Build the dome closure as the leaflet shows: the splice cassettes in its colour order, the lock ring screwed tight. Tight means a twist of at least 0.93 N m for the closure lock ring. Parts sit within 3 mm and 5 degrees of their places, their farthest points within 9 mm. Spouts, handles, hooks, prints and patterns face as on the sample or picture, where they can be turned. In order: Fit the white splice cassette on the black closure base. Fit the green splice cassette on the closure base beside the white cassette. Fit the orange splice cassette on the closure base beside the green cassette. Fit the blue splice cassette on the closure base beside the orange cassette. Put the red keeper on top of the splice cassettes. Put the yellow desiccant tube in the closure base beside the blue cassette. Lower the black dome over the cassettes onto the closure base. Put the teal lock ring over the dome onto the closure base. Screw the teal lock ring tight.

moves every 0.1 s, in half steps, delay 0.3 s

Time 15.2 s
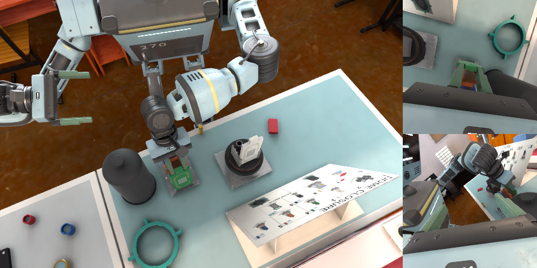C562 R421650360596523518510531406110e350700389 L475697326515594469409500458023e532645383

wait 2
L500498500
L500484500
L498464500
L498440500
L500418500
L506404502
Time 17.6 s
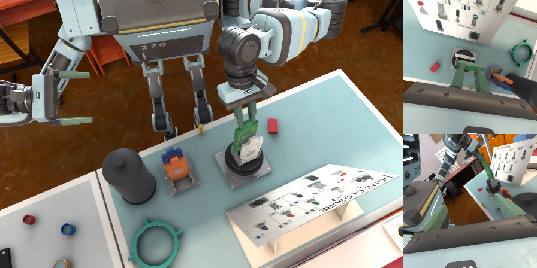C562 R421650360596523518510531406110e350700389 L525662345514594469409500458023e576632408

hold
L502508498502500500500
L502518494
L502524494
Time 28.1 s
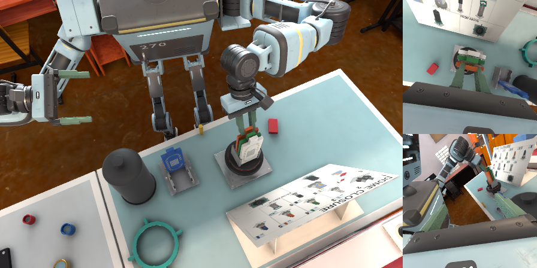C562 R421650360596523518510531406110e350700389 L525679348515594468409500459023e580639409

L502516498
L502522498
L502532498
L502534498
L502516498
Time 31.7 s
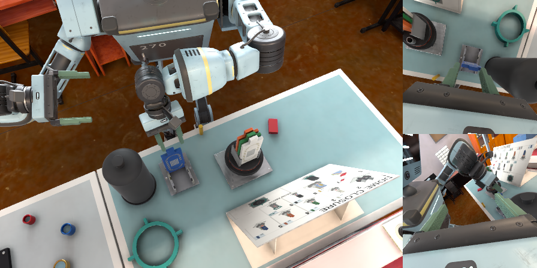C562 R421650360596523518510531406110e350700389 L468692341515594469409501458046e532640384

hold
hold
L500498500
hold
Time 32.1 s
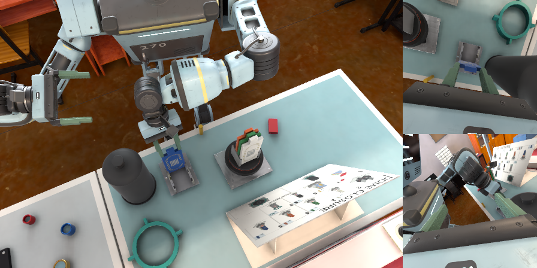C562 R421650360596523518510531406110e350700389 L468697341515594469409500458046e532642384

L500500500500500500460
L500500500500500500460
L500500500500500500460
hold
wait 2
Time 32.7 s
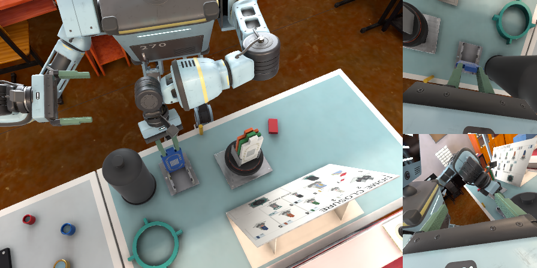C562 R421650360596523518510531406110e350700389 L468697341515594469409500458024e532642384

L500496500
L500482500
L500464500
L500440500
L500416500
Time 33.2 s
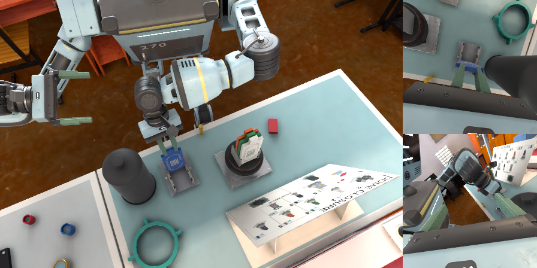C562 R421650360596523518510532406110e350700389 L468695341515594469409500458023e532641384

L506404501
L516402501
L536412505
L557424509
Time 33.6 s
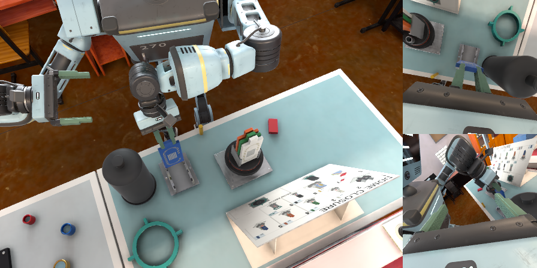C562 R421650360596523518510531406110e350700389 L468678341514594469409500458023e532633386

L579448511
L595470514
L601490515500500498500e587496533
L601498515
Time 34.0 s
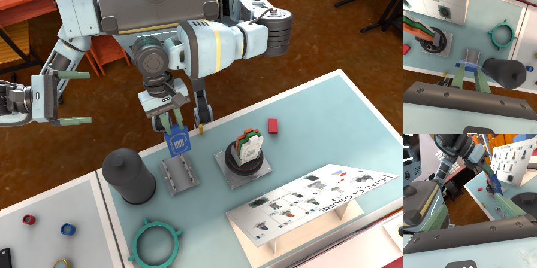C562 R421650360596523518510531406110e350700389 L483661343514594469409500458023e541626391

L599502516
L599504518
L593506520
L587508521
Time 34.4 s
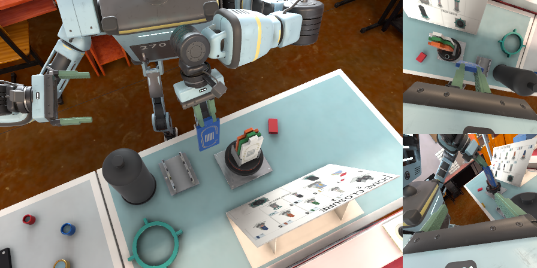C562 R421650360596523518510531406110e350700389 L503661346515594469409500458023e561627399

L565506518
L543504510
L520502504
hold
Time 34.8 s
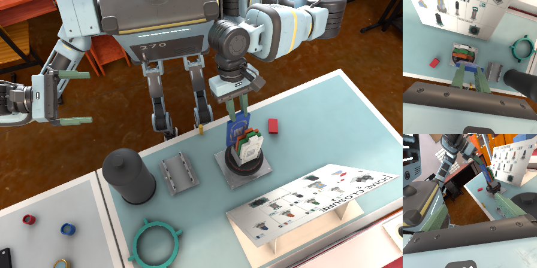C562 R421650360596523518510531406110e350700389 L521662351515594469409500458023e575631408

hold
L502508498
L504518494502500502500
L502522494
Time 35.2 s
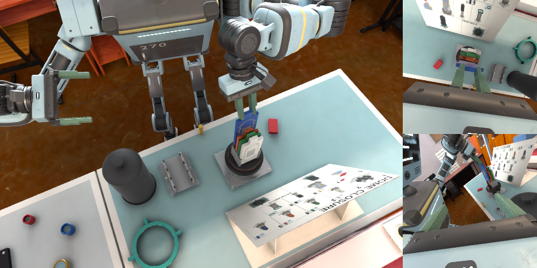C562 R421650360596523518510531406110e350700389 L523663351515594469409501458023e577632409

L500524498e504504502
L500532500
L500542502
L500558500
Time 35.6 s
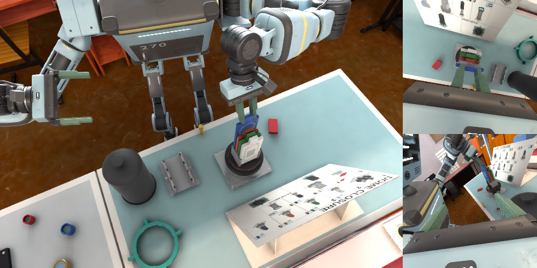C562 R421650360596523518510531406110e350700389 L524667350514594469409500458023e578634409

L500566498
L500566498
L500556500
L500532500
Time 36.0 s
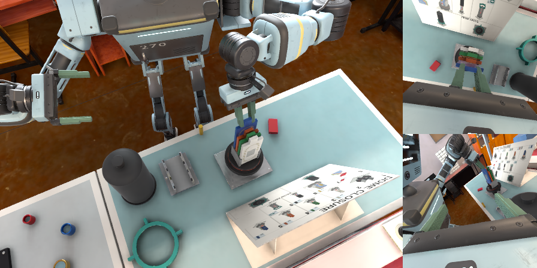C562 R421650360596523518510531406110e350700389 L524675351515594468409500458023e579637409

L500508498
hold
L500504500
hold
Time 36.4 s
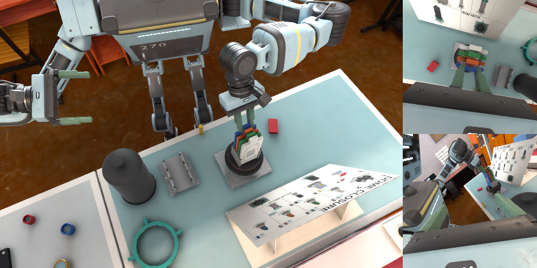C562 R421650360596523518510531406110e350700389 L524679350515594469409500458023e580640409

hold
L500510500
L500518500
L500526500
L500530500
L500514500
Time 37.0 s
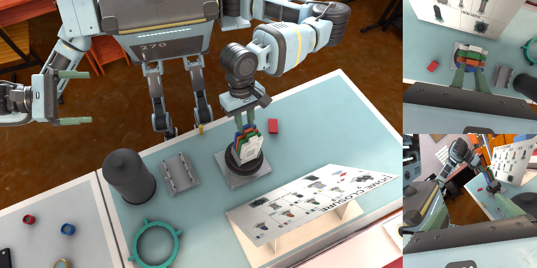C562 R421650360596523518510531406110e350700389 L524679350515594469409500458023e580640409

L500500500
L500498500
L500498500
hold
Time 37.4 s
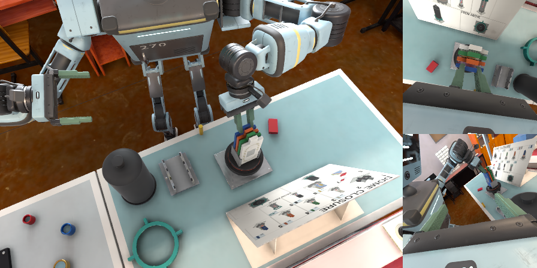C562 R421650360596523518510532406110e350700389 L524680350515594469409500458023e580640409

hold
L500498502500500500540
L500498502500500500540
L500498500502500500540
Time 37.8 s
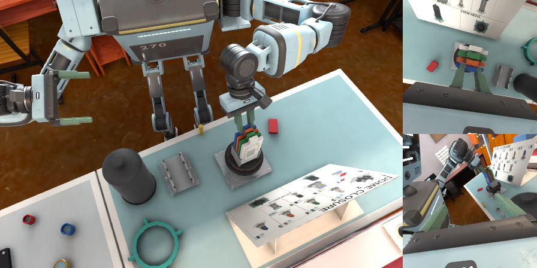C562 R421650360596523518510531406110e350700389 L524680350514594469409500458023e580640409

L500500500502500500539
hold
hold
hold
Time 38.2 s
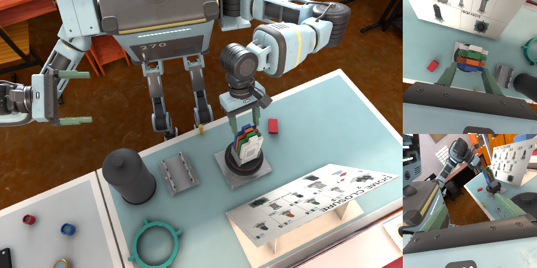C562 R421650360596523518510531406110e350700389 L524680350514594470409500458072e580640409

hold
L500498500
L500484500
L502468500
L511464509500504500500
L522474522500510500500e524488530
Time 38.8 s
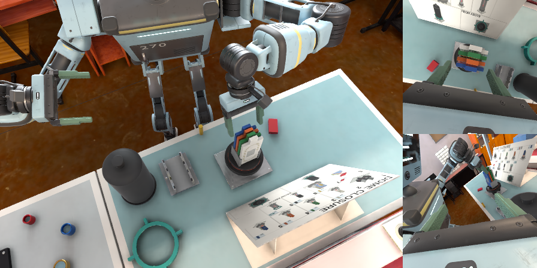C562 R421650360596523518510532406110e350700389 L524679350514594470409500458082e580640409

L535514535500516500500
L545556542500520500500
L548576544500522500500
L548578544502522500500
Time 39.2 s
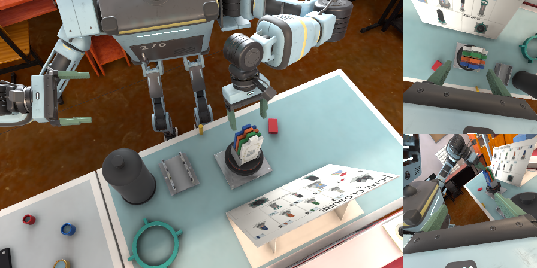C562 R421650360596523518510531406110e350700389 L527673354512594469407500463082e585639415

L548578546502520500500
L546576546500520500500
L546576546498522500500
L548576544498522500500
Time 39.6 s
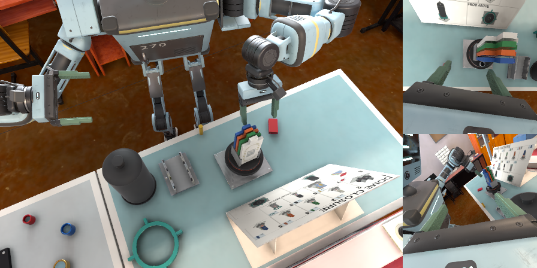C562 R421650360596523518510532406110e350700389 L539692365507594468402500480082e596650429

L546578544500522500500
L545580542500520500500
L537580535498516500500
L528576526498512500500
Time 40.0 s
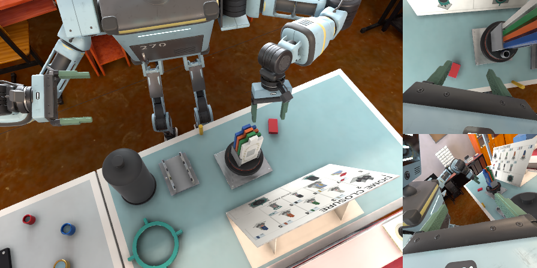C562 R421650360596523518510531406110e350700389 L549707373502594466400500495082e603658448

L515560515500506500500
L507542507
L502520500500500500500
hold
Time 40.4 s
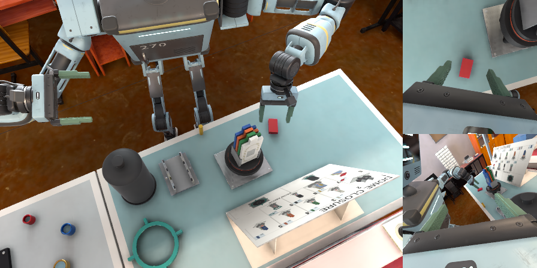C562 R421650360596523518510531406110e350700389 L556724380498594466400500506082e605662459

L500500500
hold
L500502500
L500512500
L500522500
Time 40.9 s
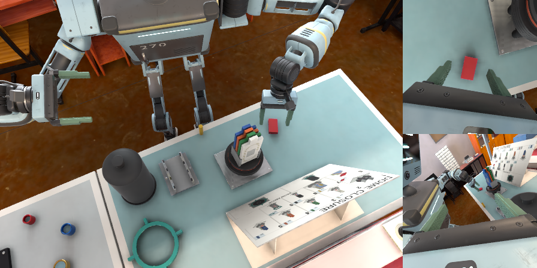C562 R421650360596523518510531406110e350700389 L556728381498594466400500507082e605662460

L500526502500498500500
L500524502
L500514500
L500506500
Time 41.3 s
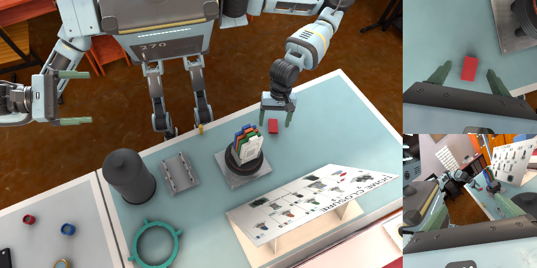C562 R421650360596523518510531406110e350700389 L557733381498594466400500506082e604663459

hold
hold
L500500500500500500460
L500500500500500500460
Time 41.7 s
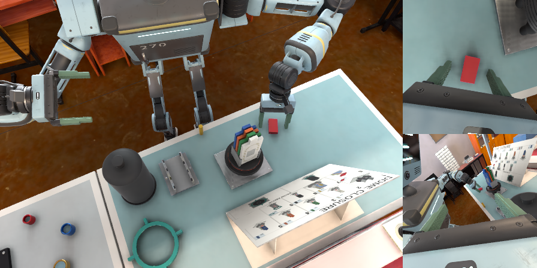C562 R421650360596523518510531406110e350700389 L557734381498594466400500506082e604664459

L500500500500500500460
L500500500500500500460
L500500500500500500460
L500500500500500500461
hold
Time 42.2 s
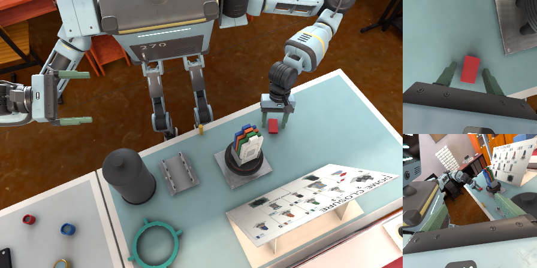C562 R421650360596523518510531406110e350700389 L557734381498594466400500506039e604664459

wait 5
L500496500
L500482500
L500464498e502482502
L495440494500498500500e500478496
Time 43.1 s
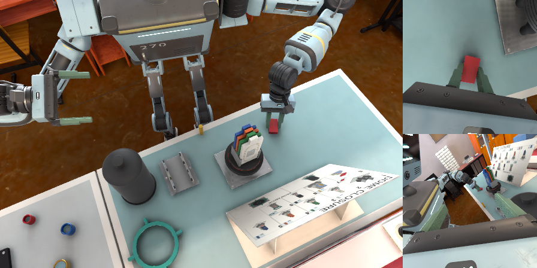C562 R421650360596523518510531406110e350700389 L557734381498594466400500506031e604664459

L489420487502494500500e499484486
L480412476502490500500e499484468
L475410468502484500500e494478447
L471410463502482498500e491472435
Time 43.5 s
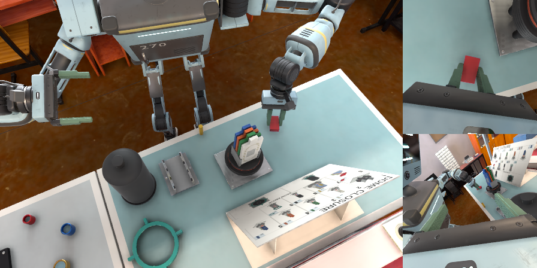C562 R421650360596523518510531406110e350700389 L556724380499594466400500505031e604660458

L469412461500482498500e486470431
L469412461500482500500e480468430
L469410461500484500500e475462434
L469414461500484500500e471458435
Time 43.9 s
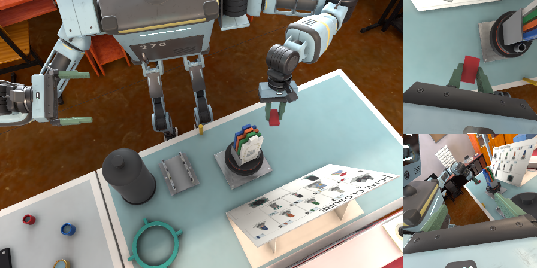C562 R421650360596523518510532406110e350700389 L550703373503594467400501493031e602655444

L467414459500482500500e464454433
L465414457500482500500e461452437
L464416455498482500500e455452438
L460424450498482500500e447452437
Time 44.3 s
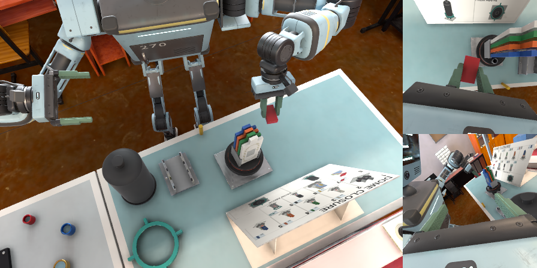C562 R421650360596523518510532406110e350700389 L543684364507594468402500480031e596645430

L456436446498480500500e441456437
L453472444498482500500e443470441
L454512446498486498500
L473534466
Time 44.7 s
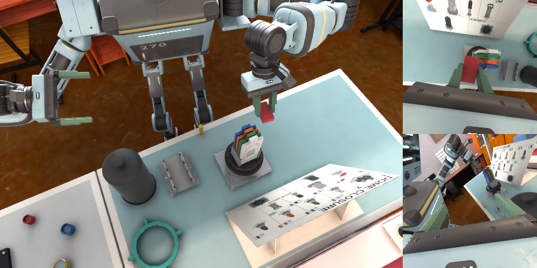C562 R421650360596523518510531406110e350700389 L533664353512594469407500464031e584635416

L489536485
L500522498498500502500
hold
hold
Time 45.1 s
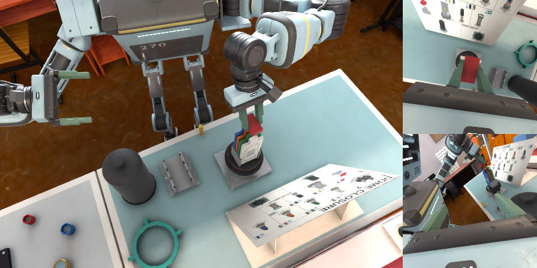C562 R421650360596523518510532406110e350700389 L526668345516594469409501458031e577635408

hold
L498504502496500498500
L498508504490500495500
L498510504489500493500
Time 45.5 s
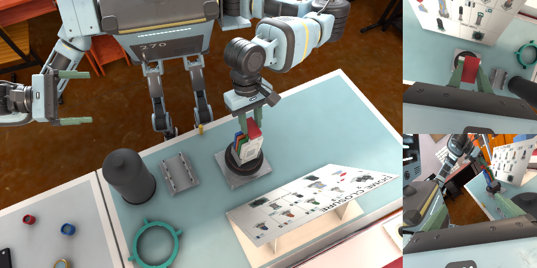C562 R421650360596523518510531406110e350700389 L527670345515594468409500458031e578636408

L498510504488500495500
L498512502492500497500
L500514500
L502510496
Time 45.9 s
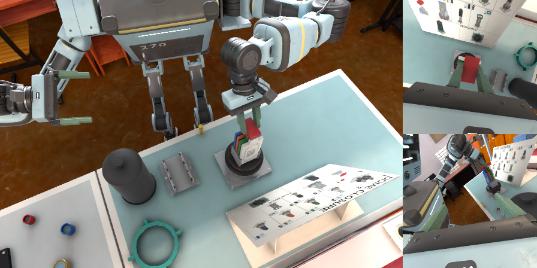C562 R421650360596523518510531406110e350700389 L526672345518591462409501458031e579636409

L503510492502500500500
L503514492512500505500
L502520494519500510500
L502528498513500507500
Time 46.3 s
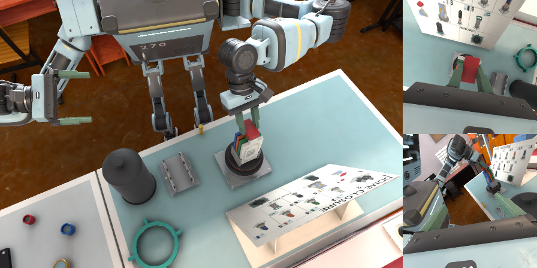C562 R421650360596523518510531406110e350700389 L526673345519590460409500458031e579637409

L500534500
L500532500
L502528498
L502526498
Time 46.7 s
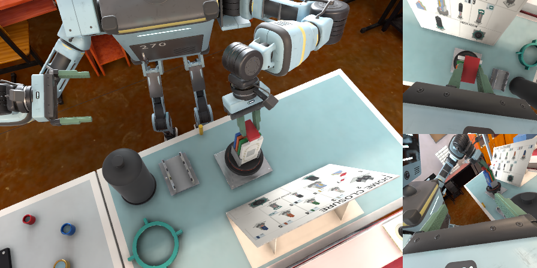C562 R421650360596523518510531406110e350700389 L526674345516593468409501458031e578638408

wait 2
L502514496
L502502496
L502490496
L500480498
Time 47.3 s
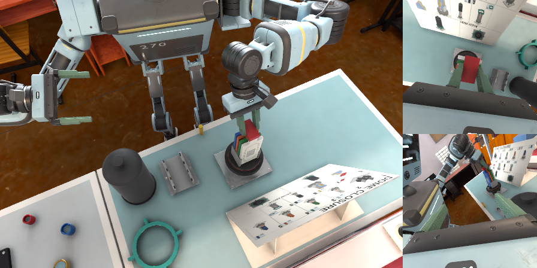C562 R421650360596523518510531406110e350700389 L526674345516593468409500458031e578638408

L500482500
L500492500
hold
hold
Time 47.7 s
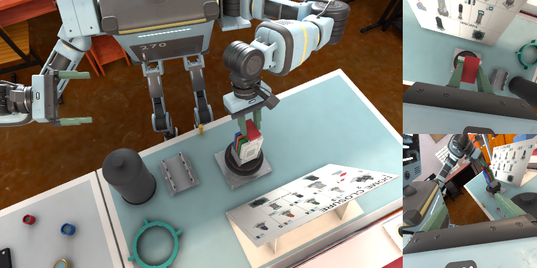C562 R421650360596523518510531406110e350700389 L526671345515594469409500458031e578636408

L500502502494500498500
L498506504488502495500
L498508504487502493500
L500508502487500493500
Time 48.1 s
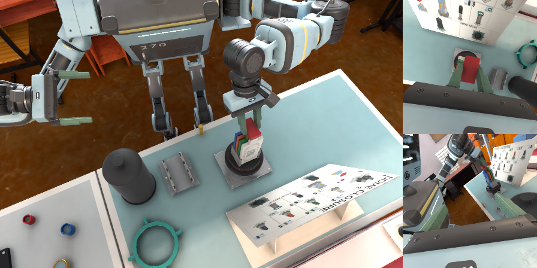C562 R421650360596523518510531406110e350700389 L526671345516593466409500458031e578636408

L500512502e505498506
L500514500496500500500
L502508496
L502506494502500500500
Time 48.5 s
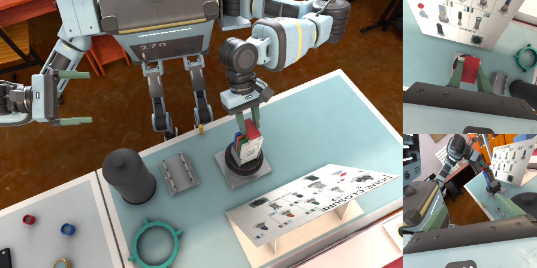C562 R421650360596523518510531406110e350700389 L526673345520589459409501458031e579637409

L502508494512500505500
L500512498519500510500
L500518500513500507500
L498522502
